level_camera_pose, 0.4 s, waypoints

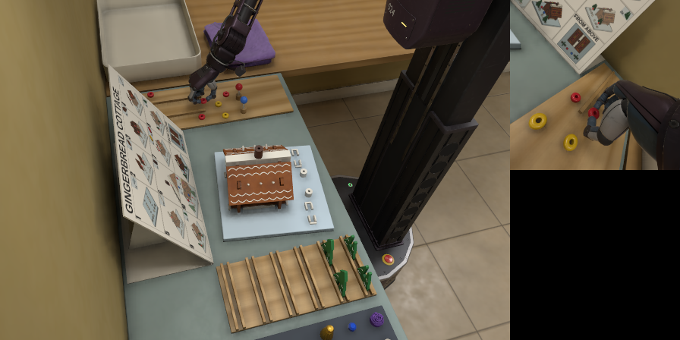R -109 869 930, 0 100 -4, -90 -2 -44, 7, tips 15 25 90, 15 52 91, 5 37 55, -8 33 50, -18 34 44. Base. Camera 1750, 4 79 62, 100 -5 0
R473717482500600496410498456007t500500500i500500500m500500500r500500500l500500500 B500500500

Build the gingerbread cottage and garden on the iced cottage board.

R478710472502599484402499481000t501504498i500497498m500501499r500501499
